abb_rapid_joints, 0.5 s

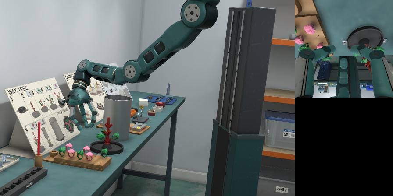R joints 46 40 51 35 -98 115, 428 -286 120, -29 20 -94, -85 -50 15, 35, tips 0 -31 152, 23 14 153, -17 10 153. Torso joints 826. Base. Camera 567 1388 570, -22 -96 -19, -97 21 8
MoveAbsJ [46.1,40.4,51.5,34.9,-98.1,115.0], vmax, fine, tool0;
g_MoveTo 35.3;
Set_thumb [0.0,-31.1,152.4];
Set_index [23.5,13.5,152.9];
Set_middle [-17.0,9.8,152.5];
Set_torso [826.4];
Set_base [0.0,0.0,0.0];

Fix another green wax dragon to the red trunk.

MoveAbsJ [37.2,32.7,56.5,46.2,-90.3,129.3], vmax, fine, tool0;
Set_thumb [0.0,-31.2,152.4];
Set_index [23.6,13.5,152.9];
Set_middle [-16.3,9.8,152.5];
